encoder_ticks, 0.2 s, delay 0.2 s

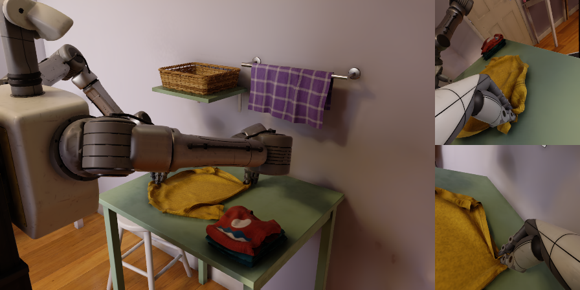R joints 70 40 -80 82 64 -46 38, 761 -103 26, -10 0 -99, 88 48 -9, 0, tips 18 46 134, 27 55 136, 5 54 137, -11 51 131. L joints 90 58 -132 99 -8 25 68, 544 177 19, 0 0 -100, 8 100 0, 0, tips 17 -42 136, 19 -58 136, 7 -56 136, -11 -52 132. Torso joints 657. Base. Camera -284 -814 662, 72 59 -36, 64 -77 0
2840,2501,1134,2976,2771,1529,2476,0,18,46,134,27,55,136,5,54,137,-11,51,131,3077,2710,551,3179,1961,2336,2819,0,17,-42,136,19,-58,136,7,-56,136,-11,-52,132,657,0,0,2048

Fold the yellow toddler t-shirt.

2840,2502,1134,2978,2770,1529,2477,0,20,73,120,21,36,128,5,42,130,-11,51,131,3153,2702,508,3211,1931,2325,2888,0,22,-78,119,21,-39,127,6,-45,130,-11,-52,132,657,0,0,2048
